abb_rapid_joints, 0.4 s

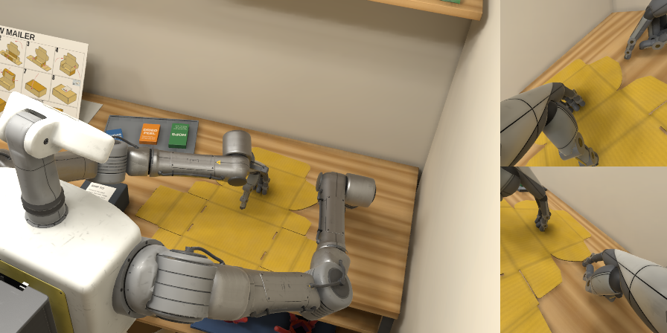R joints 42 35 -30 68 58 -61 -4, 762 -299 829, -11 8 -99, 90 42 -7, 0, tips 27 86 101, 32 119 131, 5 44 69, -11 41 63. L joints 63 7 -65 56 41 -66 63, 736 -77 829, -22 -6 -97, -98 5 22, 90, tips 10 2 133, 25 -105 135, 6 -102 134, -11 -105 131. Torso joints 767. Base. Camera -461 -587 2111, 68 30 -67, 45 -89 6
T_ROB_R: MoveAbsJ [42.2,35.0,-29.8,67.6,57.8,-61.1,-3.8], vmax, fine, tool0;
T_ROB_R: g_MoveTo 0.0;
T_ROB_R: Set_thumb [27.5,86.5,101.2];
T_ROB_R: Set_index [31.6,118.6,131.1];
T_ROB_R: Set_middle [5.4,43.5,69.2];
T_ROB_R: Set_ring [-10.8,40.5,63.4];
T_ROB_L: MoveAbsJ [62.9,6.9,-65.4,56.2,40.7,-66.2,62.6], vmax, fine, tool0;
T_ROB_L: g_MoveTo 89.6;
T_ROB_L: Set_thumb [10.0,2.5,133.4];
T_ROB_L: Set_index [24.8,-104.6,134.9];
T_ROB_L: Set_middle [6.3,-102.0,134.0];
T_ROB_L: Set_ring [-11.3,-105.0,131.3];
Set_torso [767.2];
Set_base [0.0,0.0,0.0];

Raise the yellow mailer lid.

T_ROB_R: MoveAbsJ [42.7,36.2,-34.1,69.8,53.5,-57.5,-13.8], vmax, fine, tool0;
T_ROB_R: Set_thumb [27.7,86.3,101.6];
T_ROB_R: Set_index [31.3,118.9,131.0];
T_ROB_R: Set_middle [5.7,43.9,68.8];
T_ROB_R: Set_ring [-10.9,40.6,63.3];
T_ROB_L: MoveAbsJ [63.3,5.2,-65.1,51.6,45.0,-65.2,59.1], vmax, fine, tool0;
T_ROB_L: g_MoveTo 99.5;
T_ROB_L: Set_thumb [9.8,3.0,133.7];
T_ROB_L: Set_index [24.8,-104.0,134.6];
T_ROB_L: Set_middle [8.3,-120.3,135.8];
T_ROB_L: Set_ring [-11.4,-105.8,131.3];
Set_torso [766.0];
Set_base [0.0,0.1,0.0];
